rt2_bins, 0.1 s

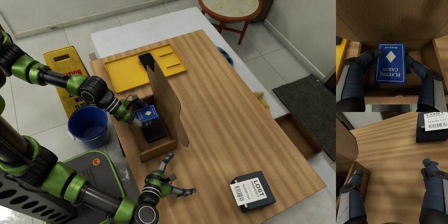R 450 -345 924, 84 11 -53, 2 -99 -17, 126, tips 0 -75 146, 12 74 147, -12 74 147. L 441 -76 957, 75 -3 -67, -14 -98 -11, 52, tips 0 37 145, 12 -25 145, -12 -40 147. Base. Camera 252 -547 1775, 28 45 -85, 88 -47 4

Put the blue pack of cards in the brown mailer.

0 128 128 128 128 128 128 0 128 128 128 128 128 128 128 128 128 128 128 128 128 128 128 178 128 128 128 128 128 128 128 128 128 128 128 128
